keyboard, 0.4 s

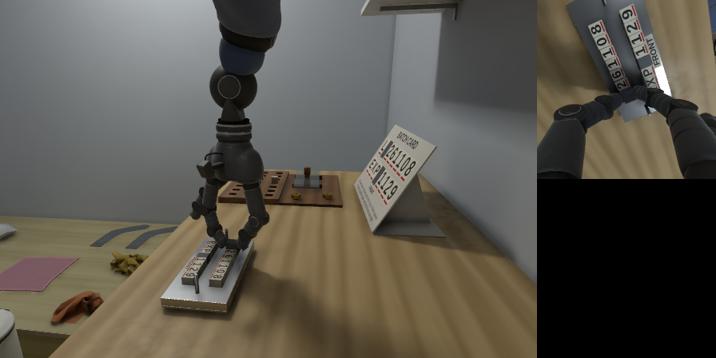R -65 270 573, -3 100 0, -82 -2 58, 63, tips 0 -18 177, 15 17 179, -15 118 160. Base. Camera 1122, 0 27 96, 100 1 0

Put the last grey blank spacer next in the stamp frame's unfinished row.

> a1 f6 s4 x15
